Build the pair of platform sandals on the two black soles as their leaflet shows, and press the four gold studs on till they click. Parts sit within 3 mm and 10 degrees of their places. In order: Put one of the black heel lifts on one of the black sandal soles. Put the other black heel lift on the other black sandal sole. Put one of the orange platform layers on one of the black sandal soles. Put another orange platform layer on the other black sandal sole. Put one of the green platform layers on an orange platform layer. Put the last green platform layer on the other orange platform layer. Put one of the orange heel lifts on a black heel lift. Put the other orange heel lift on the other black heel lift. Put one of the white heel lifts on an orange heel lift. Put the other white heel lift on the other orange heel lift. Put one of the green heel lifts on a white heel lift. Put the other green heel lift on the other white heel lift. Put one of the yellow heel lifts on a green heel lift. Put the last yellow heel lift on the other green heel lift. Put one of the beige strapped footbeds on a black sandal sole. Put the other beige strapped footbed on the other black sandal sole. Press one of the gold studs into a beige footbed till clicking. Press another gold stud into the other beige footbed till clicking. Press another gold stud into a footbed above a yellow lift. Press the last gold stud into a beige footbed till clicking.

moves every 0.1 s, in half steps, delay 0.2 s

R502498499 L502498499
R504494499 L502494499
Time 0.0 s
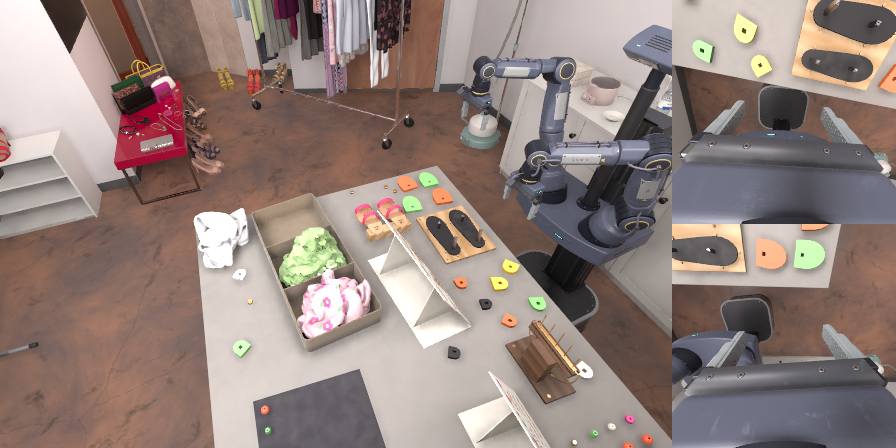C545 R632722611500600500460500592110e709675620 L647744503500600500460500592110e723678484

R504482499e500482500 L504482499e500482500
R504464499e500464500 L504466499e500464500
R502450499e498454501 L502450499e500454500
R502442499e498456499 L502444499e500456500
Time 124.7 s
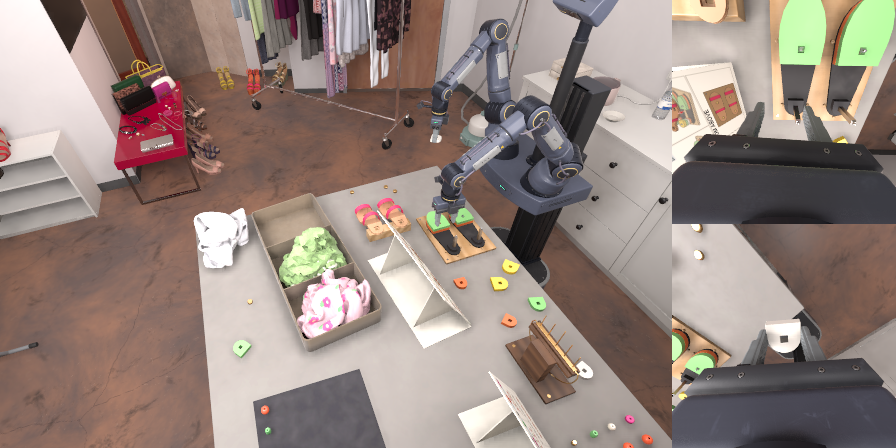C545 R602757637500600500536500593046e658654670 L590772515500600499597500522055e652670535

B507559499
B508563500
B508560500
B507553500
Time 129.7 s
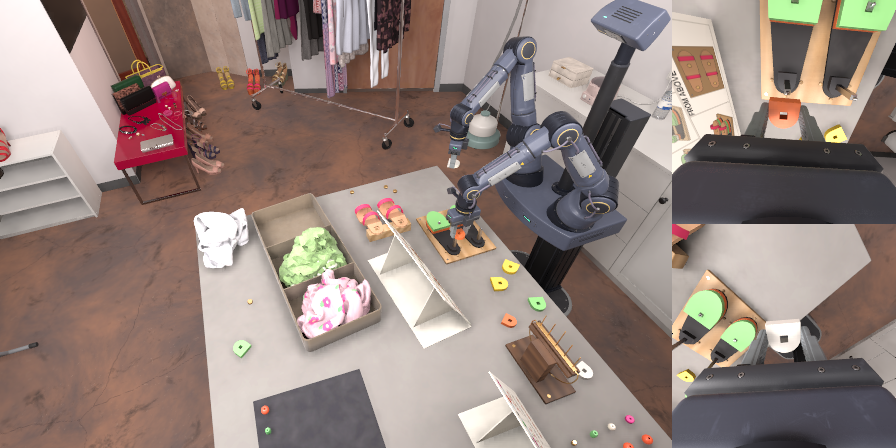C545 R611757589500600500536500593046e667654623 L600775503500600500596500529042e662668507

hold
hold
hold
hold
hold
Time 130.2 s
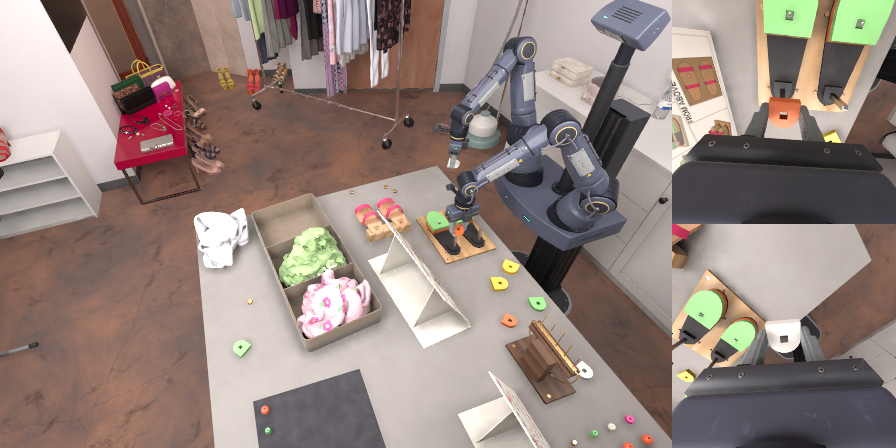C545 R611757589500600500536500593046e667654623 L600775508500600500596500529042e662668510

L501500498
hold
hold
L502498499
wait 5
L500510500
L498520501
L498524501502498499500
L501522502
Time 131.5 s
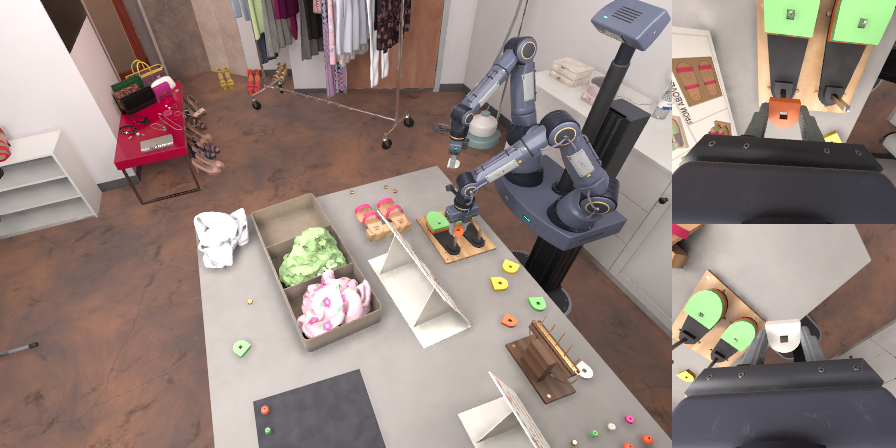C545 R611757589500600500536500593046e667654623 L600777508500600500596500529042e662668510

L502524501500500500500
L504526499
L504538499
L502550499
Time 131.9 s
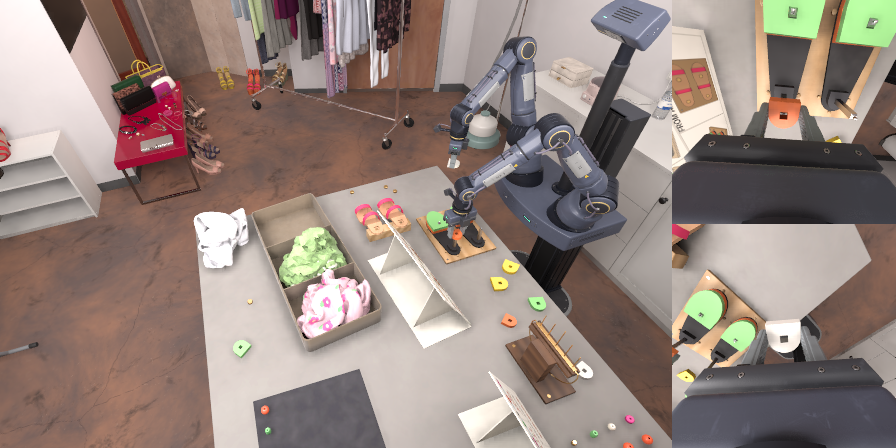C545 R611757589500600500536500593046e667654623 L600782508500600500595500530042e659671510

L502554499
L502548499
L502534499
L502520499
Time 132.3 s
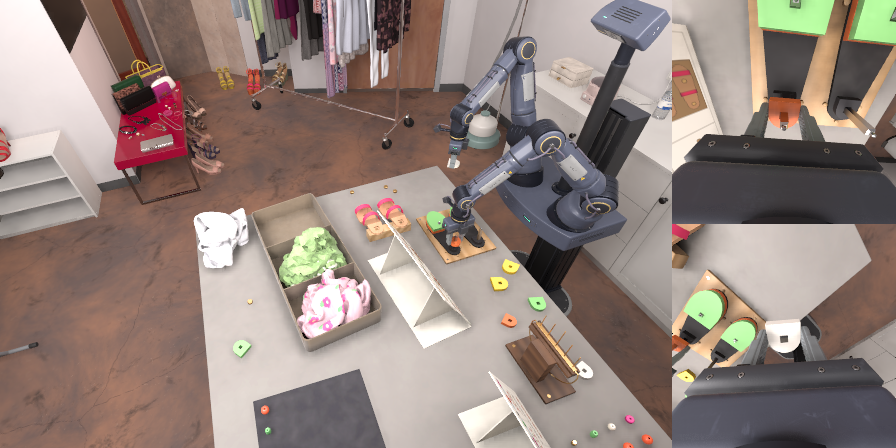C545 R611757589500600500536500593046e667654623 L600792508501600500595499530042e654676510

L502508499e493506506
Le498502507
hold
hold
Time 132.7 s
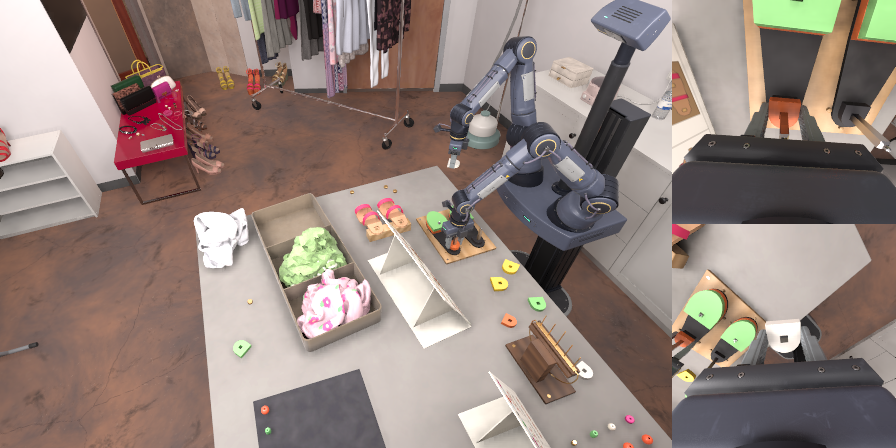C545 R611757589500600500536500593046e667654623 L600796508500600500595500530042e651679511

L502500499500500500515
hold
hold
hold
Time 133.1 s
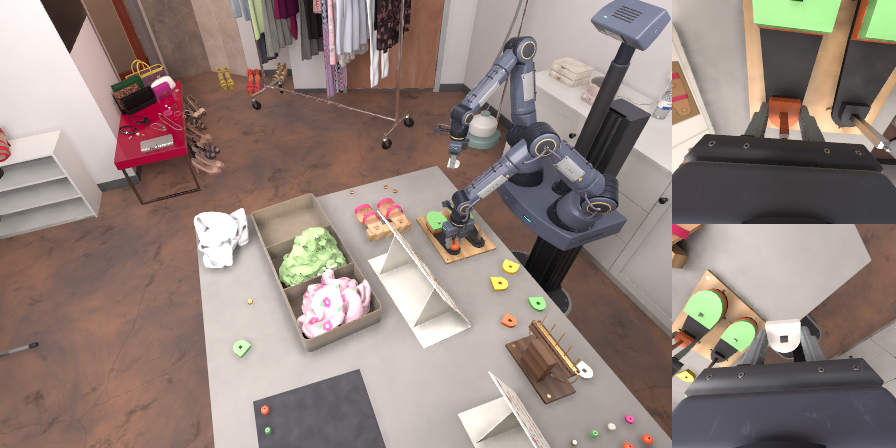C545 R611757589500600500536500593046e667654623 L600796508500600500595500530044e651679511

L502494499
L502480499
L504460499
L504428499
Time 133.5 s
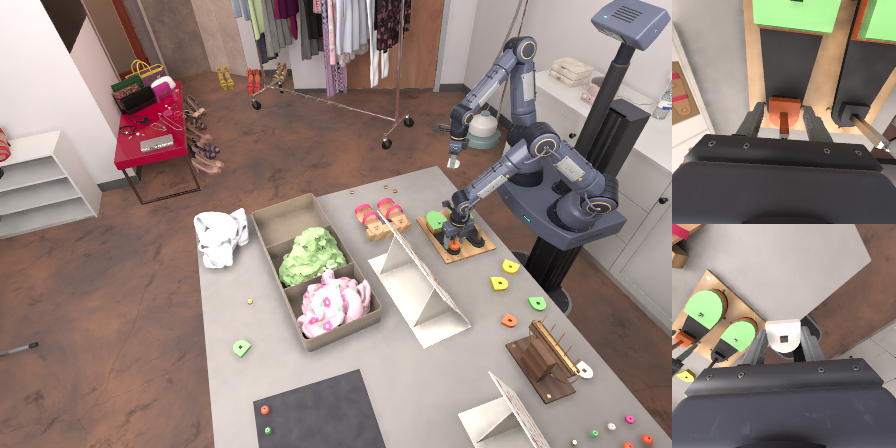C545 R611757589500600500536500593046e667654623 L600796508500600500595500530057e651679511

L504404493500498500500
L515414456496490499500
L529446417491482496510e533472485
L538482392488478495500e516486481
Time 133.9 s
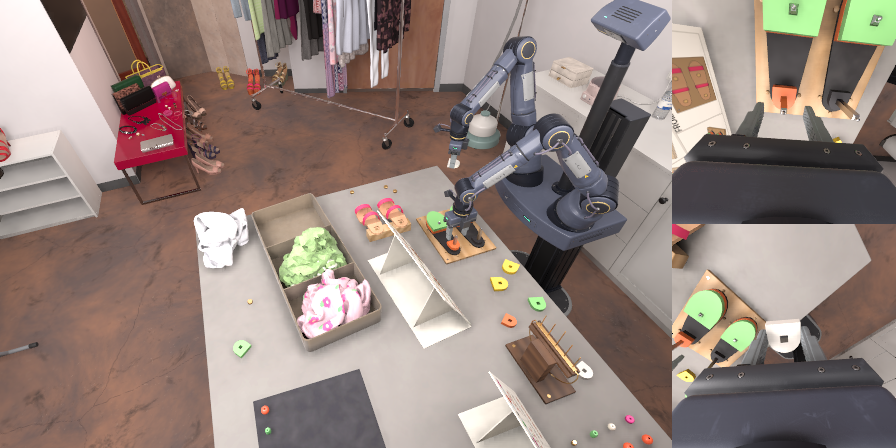C545 R611757589500600500536500593046e667654623 L600780507500600500595500531057e658671510

L541510387488476493500e500500477
L544522382488476493500e489508474
L546524381488474493500
L545524384488474493500
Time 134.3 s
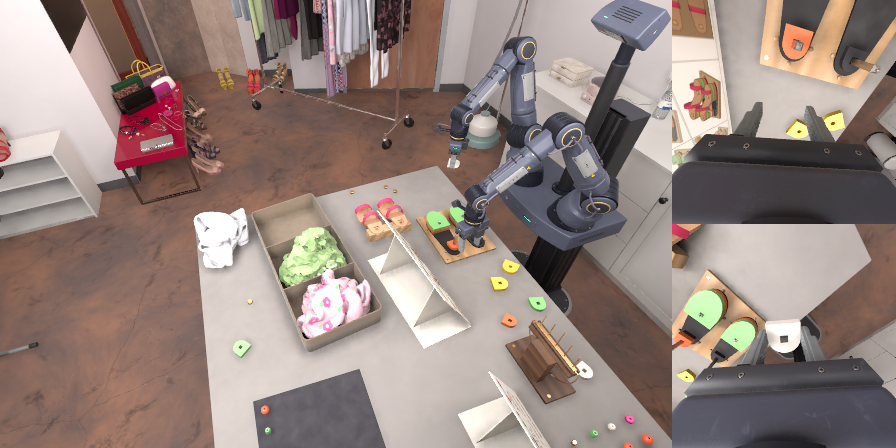C545 R611757589500600500536500593046e667654623 L606777488504600493590500544060e662667505

L543524384487476491500
L543522386487476491500
L545524384487474491500
L543522386489476491500e471536462
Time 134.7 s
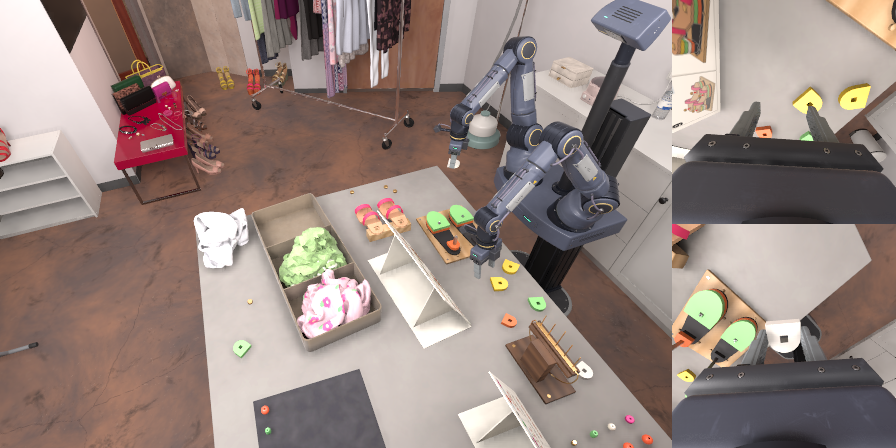C545 R611757589500600500536500593046e667654623 L616783460512598485579499562067e659671498

L544522388491476490500e470542459
L539520402492480492500
L532516421492482494500
L522510444495488495500
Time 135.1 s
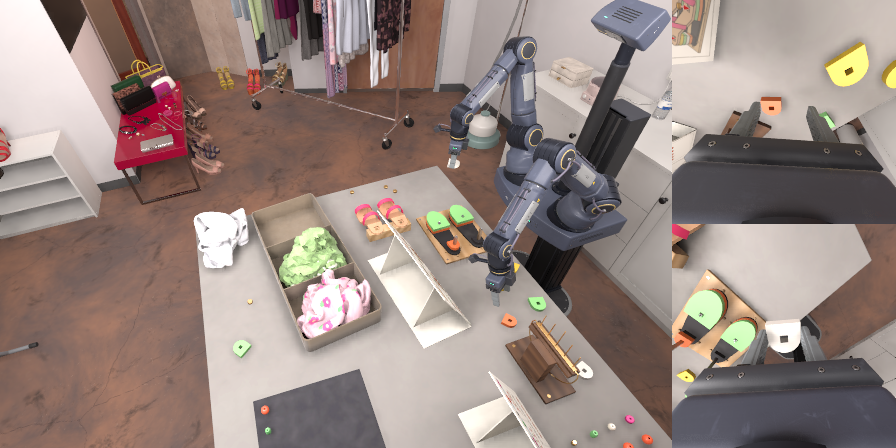C545 R611757589500600500536500593046e667654623 L624788439521596481568499574067e653678490

L515506463497492497500
L508502483498496499500
hold
hold
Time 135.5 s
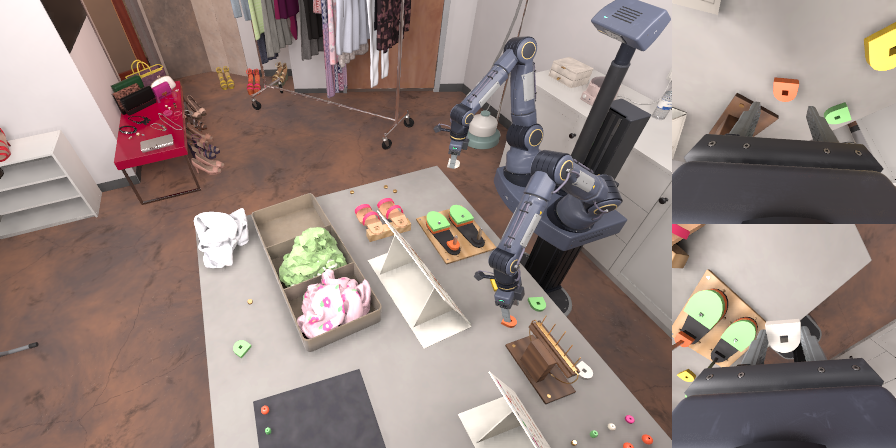C545 R611757589500600500536500593046e667654623 L629790425527594480560500580067e650683483

hold
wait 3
L501498504
hold
hold
